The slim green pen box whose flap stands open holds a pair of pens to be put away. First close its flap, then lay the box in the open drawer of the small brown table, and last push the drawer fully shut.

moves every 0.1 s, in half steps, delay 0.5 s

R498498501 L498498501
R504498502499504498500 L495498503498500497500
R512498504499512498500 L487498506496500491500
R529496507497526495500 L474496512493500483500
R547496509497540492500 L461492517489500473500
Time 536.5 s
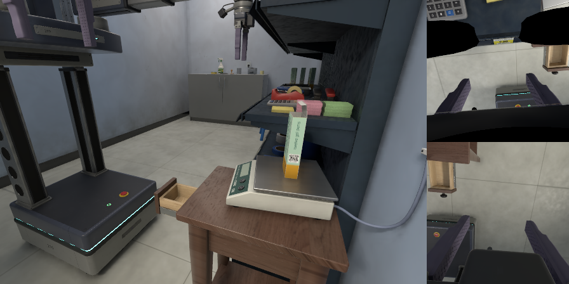C520 R442491333500600500461500408080e424428351 L524491458500600500461500408080e501428467

R569496517497558488500 L452488522486500468500
R589494522498576482500 L449482522485500467500
R604494530500590478500 L457482519487500470500
R618492537503600476500 L467482515490500478500
R624490542508606473500 L479488509494500487500
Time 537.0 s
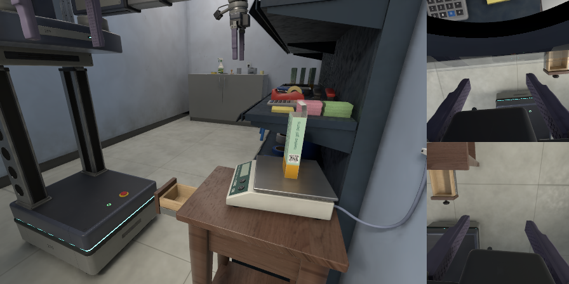C520 R447491334503600498448500415080e427428352 L520491459510599496461500408080e490428472

R625488547512606471500
R621486552517606467500
R621484559523604466500
R619482563527602465500
R616480567532600465500
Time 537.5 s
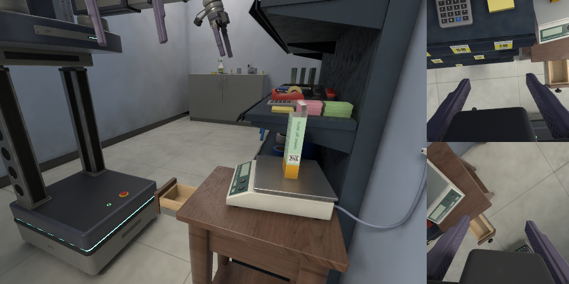C520 R473490342516598492405514473080e443428361 L511487463531594487461500408080e468428481

R615480572536600464500
R613478576542598465500
R607478578544592466500
R599476576546586467500
R581478568541572471500
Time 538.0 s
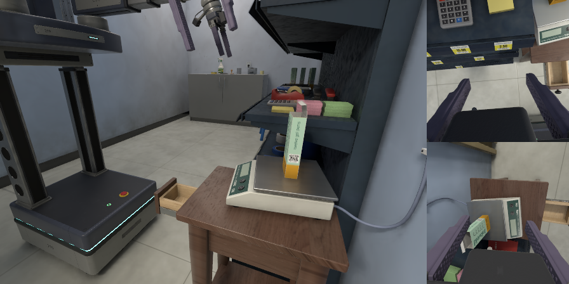C520 R503487356534593489426534558080e459428375 L511487463531594487461500408080e468428482

R566480557537558476500
R547484541527542482500
R529490529518528488500
R514492517510514493500
R504496507505506497500
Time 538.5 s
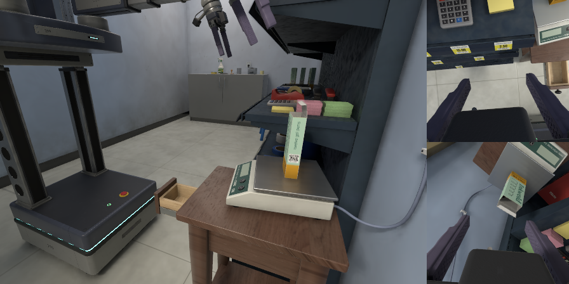C520 R528482374550586489495515599080e473428390 L511487463531594487461500408080e468428481

hold
hold
hold
hold
R498498501
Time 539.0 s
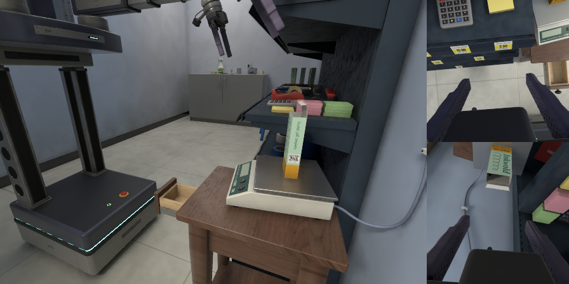C520 R535481380555583490518500598080e477428395 L511487463531594487461500408080e468428481

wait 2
L498498501
R500504500e499508498 L498504501e496508501
R500516500e499518498 L498516501e496518501
R498530501e499532498 L498530501e497532499
R498542501e500542500 L498542501e499542498
R498552501e503548498 L498552501e502548499
R500562500e509550496 L498560501e507550496
R498560501e508550497 L500560500e505550497
R498556501e503550498 L499558498e501550497
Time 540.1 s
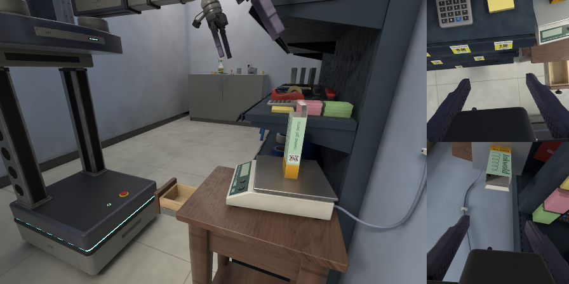C520 R535484380555583490518500598080e477431395 L511491464531594487461500408080e468431482

R498556501e502550499 L497558499e499550498
R498554501e502548499 L497556499e497548499
R498554501e501548497 L498556501e498548501
R498554501e502548499 L498558501e500548500
R499554498e501548497 L498556501e498548501
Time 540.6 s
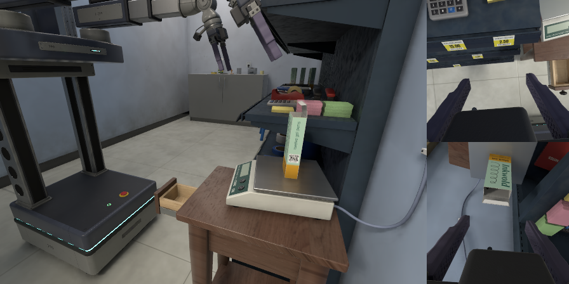C520 R535497380553584490518500598080e478444395 L511503463530595487461500408080e469444481

R499554498e501550497 L498556501e500550500
R498556501e502550499 L500558500e500550500
R498556501e502550499 L498558501499500496500e500550500
R498554501e502550499 L498556501e500550500
R500552500e499550498 L498554501e497550499
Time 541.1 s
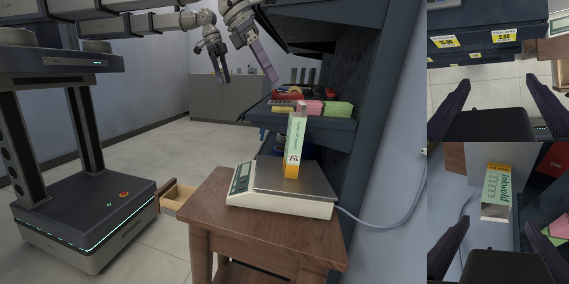C520 R535509380554584490518500598080e478456395 L510516463530595487461500408080e468456481

R498544501e496550501 L500548500e497550502
R498534501e493540500 L500536500e495540503
Re496522501 L498518501e497522502
R500502500 Le498506501
hold
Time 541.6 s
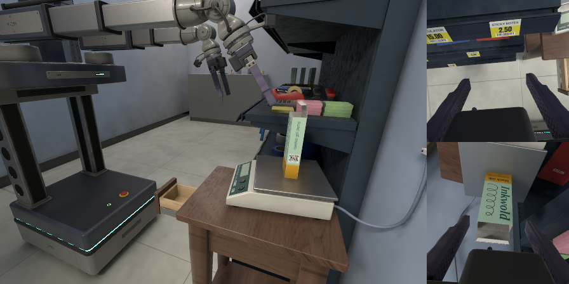C520 R535521380554584490518500598080e478469395 L510528464530594487461500408080e468469481

hold
R500496500500500500460
R506490498498500494460 L499498498
R515480497498500487460
R526464495496502476500
R536450493495504467460
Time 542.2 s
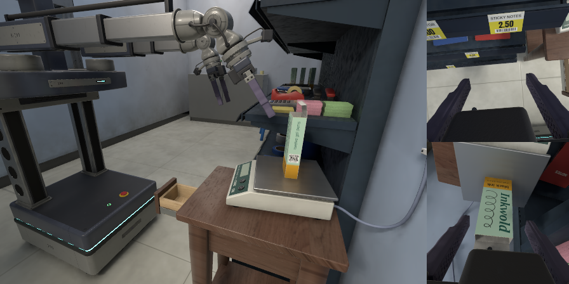C520 R535526380555583490518500598080e477474395 L510533464532594487461500408080e467474482

R542444491494504466462
R548448490493502468500
R558464486494502480500
R564480484
R562498485500500500500
R550508488502498506500
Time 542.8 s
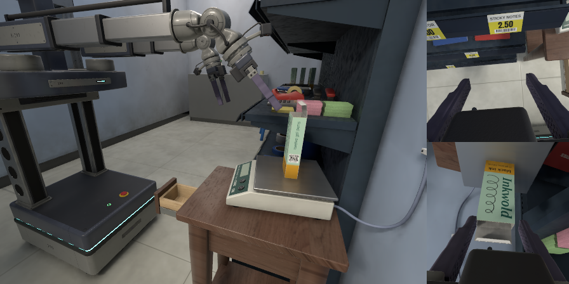C520 R541520379568572487520500598051e475474396 L510533463532594487461500408080e467474481

R527518494503498512500
R504522499503498515500
R486520504503498515500
R477516506503498512500
R476514507502498511500
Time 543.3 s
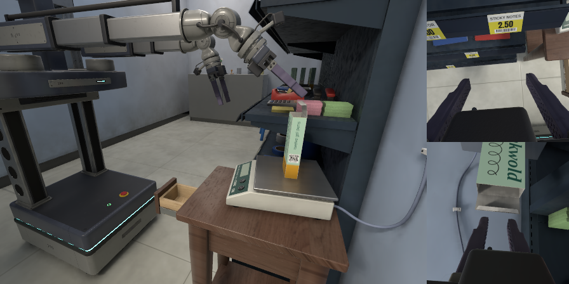C520 R555515375575564484521500598027e486474393 L510533463532594487461500408080e467474481

R479514504502498511500
R483516504502498513500
R488518503503498515500
R492514503
R497508502503500508500
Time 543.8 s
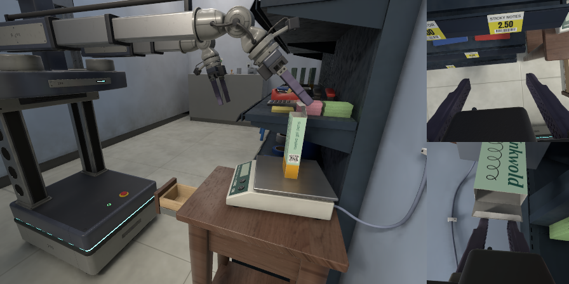C520 R555520376568572487519500598027e489474392 L510533463532594487461500408080e467474481

R497502499501500504500
hold
R497492499498500497500
R494486502500500493540
R491480504499502488540
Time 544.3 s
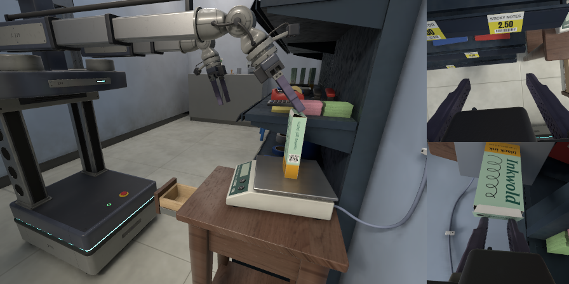C520 R552524376561579489518500598027e491474391 L510533463532594487461500408080e467474481

R486478504498502487540
R483478504497502488540
R482480505497502488540
R483484504499502491540
R488488503498500494500
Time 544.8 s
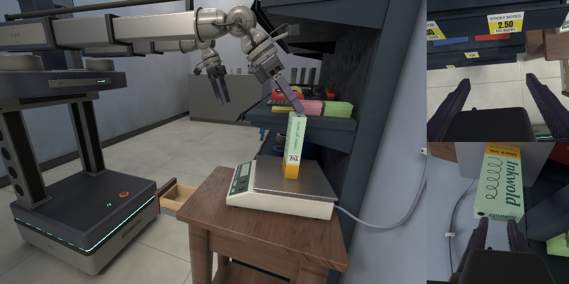C520 R552523376562578489518500598027e488474392 L510533463532594487461500408080e467474481

hold
hold
hold
R498496501
hold
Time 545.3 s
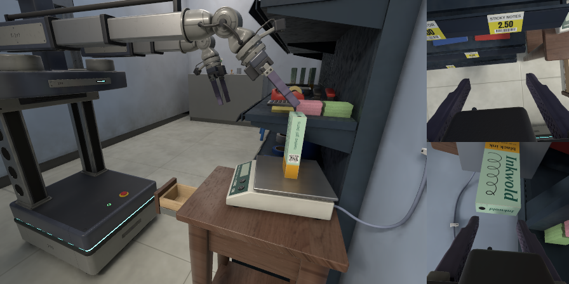C520 R548519377568572487519500598063e481474394 L510533463532594487461500408080e467474481

R498500501501500502500
R500506500502500506500
R502516499503498512500
R503526501503498519500
R503532501504498524500
R503534501504496528500
R500532500504496528500
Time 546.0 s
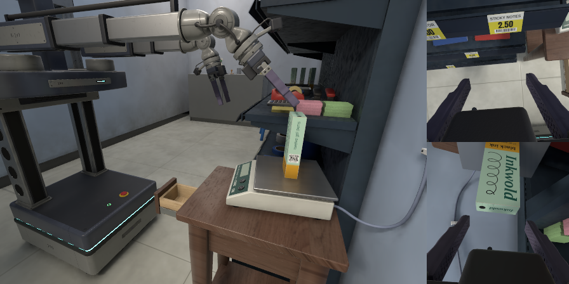C520 R548519378569572487519500598080e481474394 L510533463532594487461500408080e467474481

R499530498504498528500
R497524499504498524500
R497516499503498519500
R497508499
R497502499501500504500
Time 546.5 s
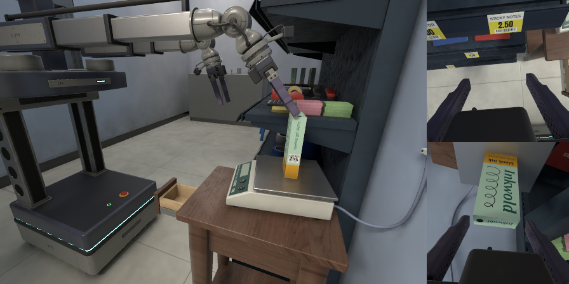C520 R549526377555583491517500599080e492474391 L510533463532594487461500408080e467474481

hold
hold
R498496501500500500497
hold
hold
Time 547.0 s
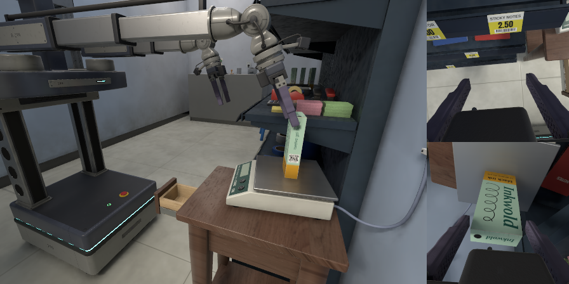C520 R548531377541591494515500599080e499474389 L511533463532594487461500408080e467474481

R498496501500500500497
hold
R500496500500500500497
hold
R500498500500500500497
hold
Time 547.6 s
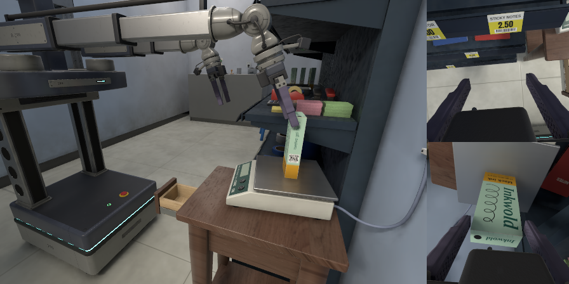C520 R548531377541591494515500599074e499474389 L510533463532594487461500408080e467474481

hold
hold
hold
R494494502501500497500
R489490502500500493500
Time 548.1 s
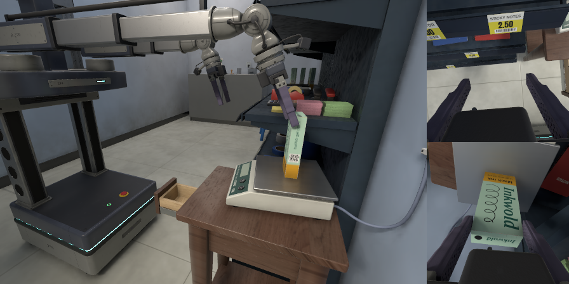C520 R548531377541591494515500599070e499474389 L510533463532594487461500408080e467474481

R481484503497500488500
R474478508493496483500
R458476513488486482500
R446476517483476485500
R434484520471460493500
R426490523462448501500
R418496525456438505500
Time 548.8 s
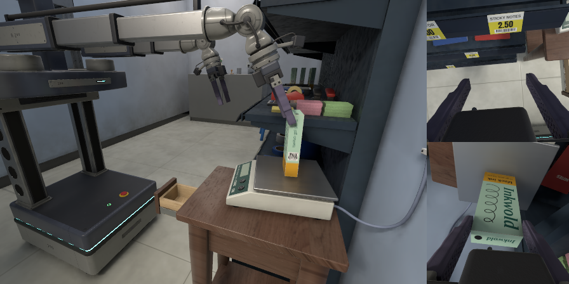C520 R545529378547588492515501599070e492474391 L511533463532594487461500408080e467474481

R415498528453434509500
R415498528452432510500
R415498528450432512500
R414500526451432513500
R416500525454432514500
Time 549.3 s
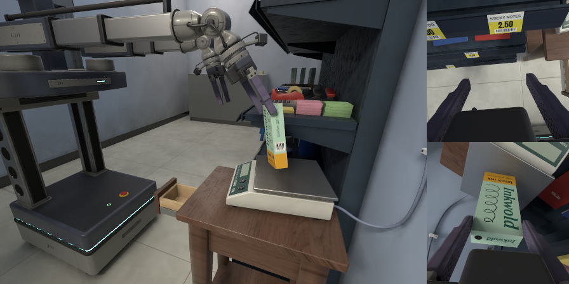C520 R530526383555583490480525595070e472474397 L510533463532594487461500408080e467474481

R416500525454432514500
R416498525454432514500
R414498526452430515500
R416500525452430515500
R416500525453432517500
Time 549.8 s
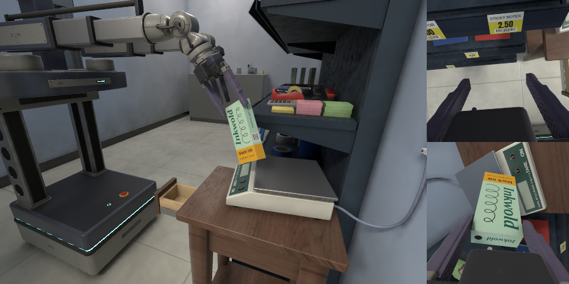C520 R509527389553584487432552553070e452474406 L510533463532594487461500408080e467474481

R413500524453432517500
R415498523455432515500
R415498523453430517500
R415498523453432517500
R415500523454432518500
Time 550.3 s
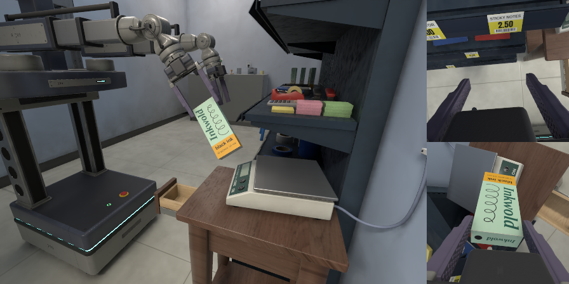C520 R488527395552584484415550485070e432474413 L510533463532594487461500408080e467474481

R424500519461438517500
R435500517467446515500
R453498512475462509500
R469498508483476507500
R486498504491488504500
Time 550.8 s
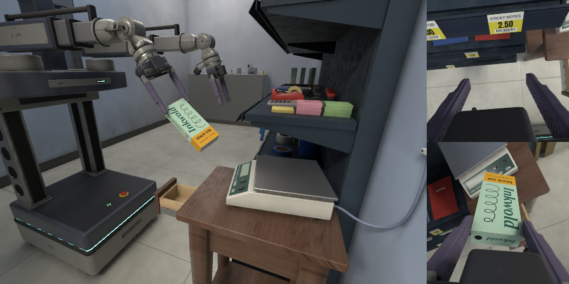C520 R468527401551584481436521426070e412474421 L510533463532594487461500408080e467474481

hold
hold
hold
R500500500 L500500500
R500508500e500510500 L500508500e499510503
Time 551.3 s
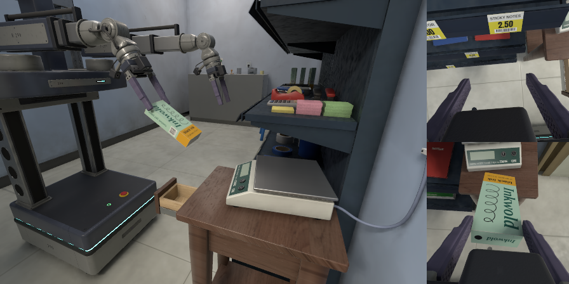C520 R457527404550584479461500408070e402474424 L510533463532594487461500408080e467474481

R500518500e500522500 L500520500e499522503
R500532500e500534500 L498532501e499534503
R500542500e500542500 L498542501e501542502
R500552500e503548498 L500552500e503548501
R498560501e507550496 L500562500e508550497
R498560501e505550497 L500560500e508550497
R500558500e503550498 L500560500e504550499
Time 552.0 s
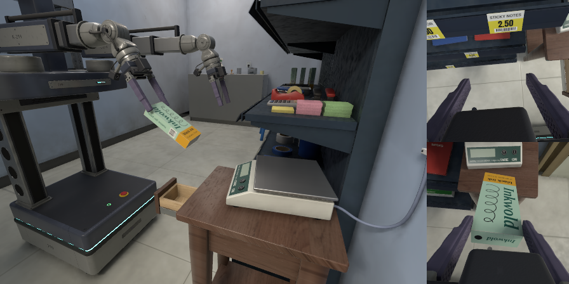C520 R457530404550584479461500408070e402478424 L510536463532594487461500408080e467478481

R499556498e502548499 L500558500e500548500
R499554498e500550500 L498556501e500550500
R498556501e500550500 L498560501e500550500
R498556501e502550499 L498560501e502550499
R500556500e502550499 L500558500e502550499
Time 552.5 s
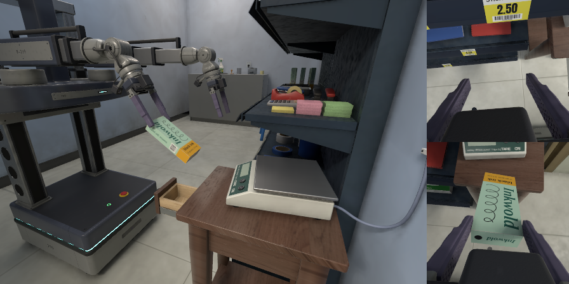C520 R457542404548585480461500408070e403490424 L510548464530594488461500408080e468490481

R500554500e500550500 L500556500e500550500
R500556500e502548499 L500558500e502548499
R498556501e502550499 L500560500e502550499
R500556500e502550499 L500558500e502550499
R500554500e500548500 L500556500e500548500
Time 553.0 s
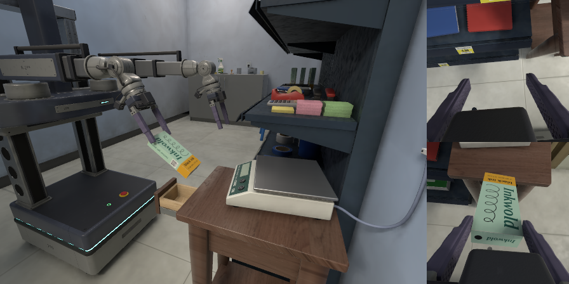C520 R457555404548585480461500408070e403503424 L510561464530595488461500408080e468503481

R500556500e502548499 L500558500e500548500
R500554500e500548500 L500556500e500548500
R500552500e498550501 L497554499e498550501
R500544500e492550503 L497546499e492550503
R498532501e492538503 L500534500e495538503
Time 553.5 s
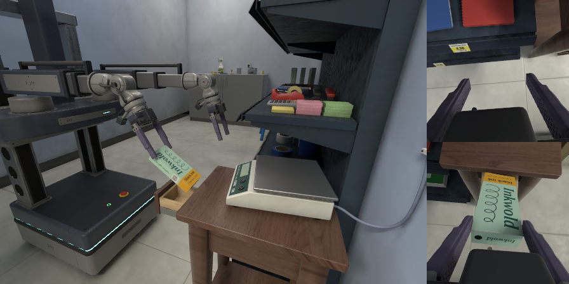C520 R457567404548585480461500408070e403515424 L511573464530594488461500408080e468515481

R498518501e496522501 L500518500e498522501
L500504500
R500498500
hold
hold
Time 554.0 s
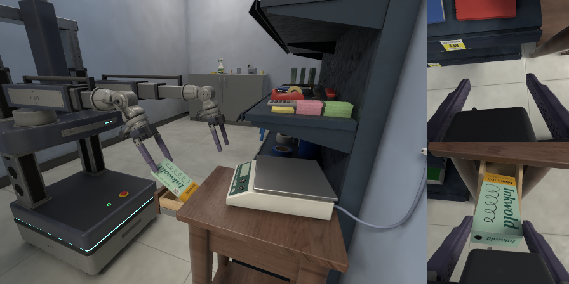C520 R457579404549585479461500408070e402527424 L510585463531594487461500408080e467527481

R505498497
R513500494
R526502488501500502500
R533504485502500503500
R541506482502500506500
R541506482502500506500
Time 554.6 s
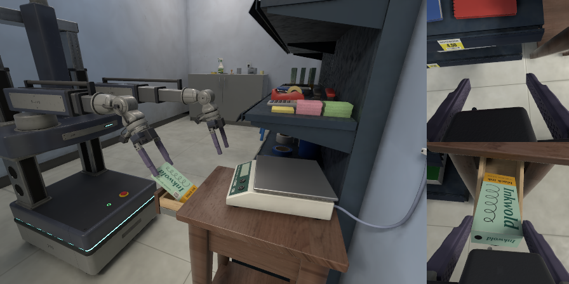C520 R457581404549584479461500408070e402528424 L510587463532594487461500408080e467528481

R541504482
R539502483502500503500
R532502486502500503500
R522502490
hold
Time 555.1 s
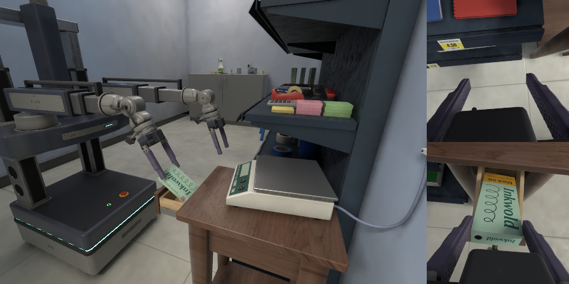C520 R465582400546586481462500408070e413528420 L510587463532594487461500408080e467528481

hold
hold
hold
R500500500
R500508500e500510500 L500508500e501510502
